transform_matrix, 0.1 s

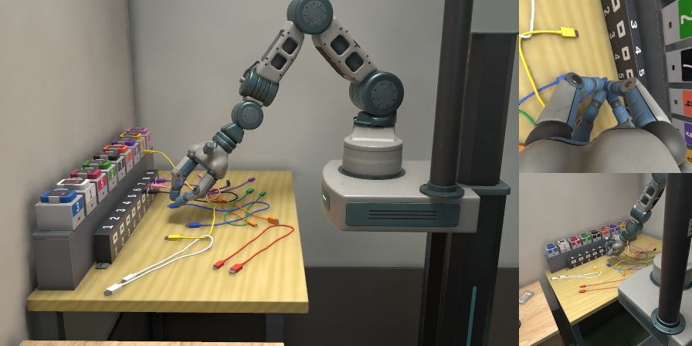R 525 2 64, 63 30 -71, 55 -82 14, 9, tips 0 -17 157, 8 0 157, 0 11 158, -9 0 157. Base. Camera 267 1257 479, 5 -96 -27, -100 -5 0
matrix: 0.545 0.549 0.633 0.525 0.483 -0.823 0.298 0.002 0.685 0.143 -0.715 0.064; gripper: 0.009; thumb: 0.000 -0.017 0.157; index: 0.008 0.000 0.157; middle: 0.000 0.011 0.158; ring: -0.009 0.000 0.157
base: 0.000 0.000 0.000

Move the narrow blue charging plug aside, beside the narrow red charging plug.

matrix: 0.509 0.607 0.610 0.525 0.521 -0.781 0.343 0.007 0.685 0.144 -0.714 0.075; gripper: 0.000; thumb: 0.000 -0.006 0.151; index: -0.008 0.000 0.147; middle: 0.000 -0.007 0.148; ring: 0.006 0.000 0.148
